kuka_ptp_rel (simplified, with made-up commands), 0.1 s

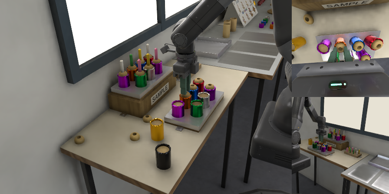R joints -14 30 108 0 42 14, 441 27 100, 0 0 -100, 0 -100 0, 22. Torso joints 424. Base. Camera 60 863 607, 48 -72 -50, -85 -52 -7

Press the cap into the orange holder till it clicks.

PTP_REL {A1 0.00, A2 0.38, A3 0.06, A4 0.00, A5 -0.44, A6 0.00}
